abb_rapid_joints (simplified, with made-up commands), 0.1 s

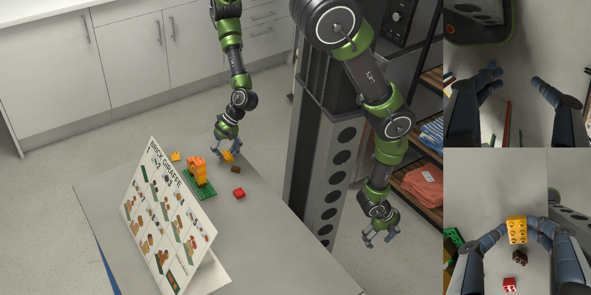R joints -84 -45 102 -47 -59 -74, 151 -189 822, 0 0 -100, -100 -8 0, 29, tips 0 -23 146, 12 22 147, -12 22 147. L joints -7 -41 43 0 -43 0, -239 262 684, -2 0 -100, -99 13 2, 46, tips 0 32 145, 12 -31 147, -12 -31 147. Torso joints 814. Base. Camera 551 972 1985, -23 -70 -68, -95 33 -2
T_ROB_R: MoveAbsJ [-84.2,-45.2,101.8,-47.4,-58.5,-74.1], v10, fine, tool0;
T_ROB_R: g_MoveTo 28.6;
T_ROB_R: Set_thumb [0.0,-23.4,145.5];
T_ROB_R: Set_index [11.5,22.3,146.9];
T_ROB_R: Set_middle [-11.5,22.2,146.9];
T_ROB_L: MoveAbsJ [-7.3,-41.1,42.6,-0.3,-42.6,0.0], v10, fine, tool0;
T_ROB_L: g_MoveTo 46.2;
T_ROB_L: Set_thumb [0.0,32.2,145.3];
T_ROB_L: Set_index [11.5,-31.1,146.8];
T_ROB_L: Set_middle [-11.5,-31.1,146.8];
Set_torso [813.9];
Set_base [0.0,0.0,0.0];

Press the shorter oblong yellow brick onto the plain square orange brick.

T_ROB_R: MoveAbsJ [-84.3,-45.5,102.5,-47.2,-58.8,-74.4], v30, fine, tool0;
T_ROB_R: g_MoveTo 12.4;
T_ROB_R: Set_thumb [0.0,-8.5,140.0];
T_ROB_R: Set_index [11.5,11.4,143.4];
T_ROB_R: Set_middle [-11.5,11.3,143.3];
T_ROB_L: MoveAbsJ [-7.3,-41.1,42.7,-0.3,-42.7,0.0], v10, fine, tool0;
T_ROB_L: g_MoveTo 45.9;
T_ROB_L: Set_thumb [0.0,31.8,145.3];
T_ROB_L: Set_index [11.5,-31.0,147.1];
T_ROB_L: Set_middle [-11.5,-31.0,147.1];
Set_base [0.1,0.0,0.0];
